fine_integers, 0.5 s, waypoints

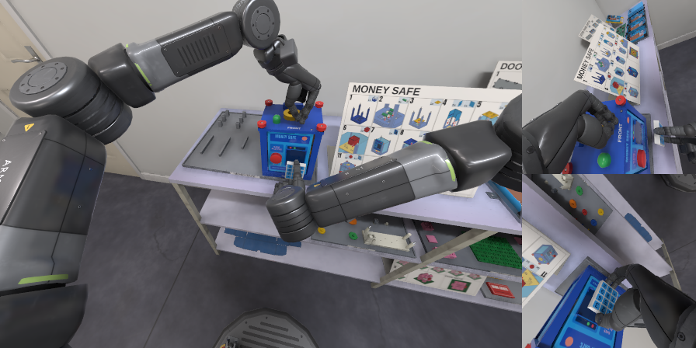R 508 3 99, 100 5 -2, -2 1 -100, 55, tips 15 11 124, 24 81 125, 7 81 125, -10 43 56, -22 42 51. L 586 9 229, 1 -2 -100, -52 86 -2, 0, tips 14 -43 119, 25 -49 125, 4 -48 124, -10 -43 55, -22 -42 50. Base. Head 12 38. Camera 158 18 467, 66 16 -73, 20 -98 -3
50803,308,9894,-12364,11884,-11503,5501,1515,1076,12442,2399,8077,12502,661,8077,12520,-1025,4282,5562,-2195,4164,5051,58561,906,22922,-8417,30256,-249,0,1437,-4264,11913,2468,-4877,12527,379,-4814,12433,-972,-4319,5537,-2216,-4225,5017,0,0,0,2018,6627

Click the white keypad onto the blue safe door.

53903,787,9966,-12704,11256,-11608,4008,1640,2758,12245,2327,7255,12409,629,7243,12380,-1051,4267,5563,-2150,4164,5045,58573,875,22963,-8417,30253,-234,0,1890,-6846,10602,1889,-3391,11754,384,-3415,11498,-979,-4219,5872,-2157,-4062,5254,1,2,1,2013,6628
